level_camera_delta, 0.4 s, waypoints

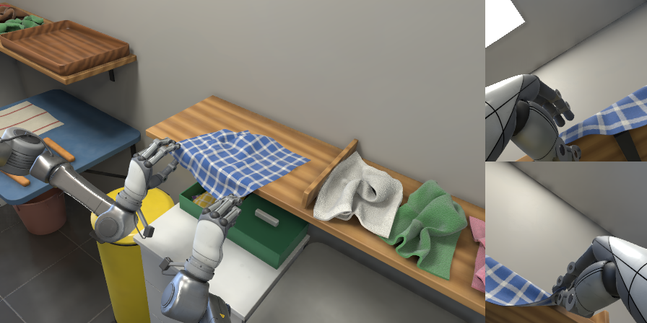R 21 574 617, 54 -8 84, -4 -100 -7, 0, tips 17 43 134, 27 51 135, 6 47 134, -12 47 60. L -132 569 776, 67 -17 72, 11 99 13, 36, tips 14 -23 134, 26 -75 135, 6 -76 135, -11 -43 72. Base. Camera 1637, 4 60 80, 100 -7 0

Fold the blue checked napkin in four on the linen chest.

R500500500t502520492i496491496m500494496r500500500 L496494495497500501485t501492501i500508500m500508500r500500500
